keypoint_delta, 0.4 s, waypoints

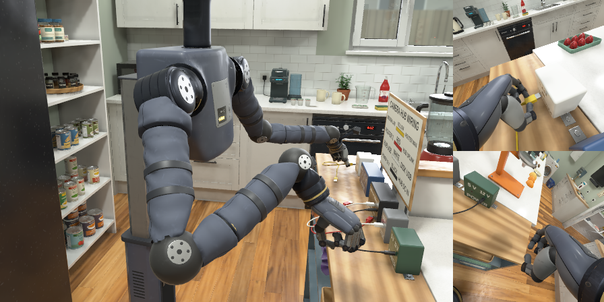R 253 469 757, 0 100 0, 95 0 -32, 4, tips 18 33 106, 18 61 108, 6 43 74, -10 40 66, -22 39 59. L 544 576 1628, 42 90 -4, -19 4 -98, 3, tips 19 -33 106, 18 -59 108, 7 -45 62, -10 -43 55, -22 -42 51. Base. Camera 607, 0 30 95, 100 -1 0

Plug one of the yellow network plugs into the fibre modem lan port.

R499500500505499499497499502t501500500i499500501m500500500r500500500l500500499 L509500497501499506500499497t501489494i502512493m500500500r500500500l500500500 B500500500
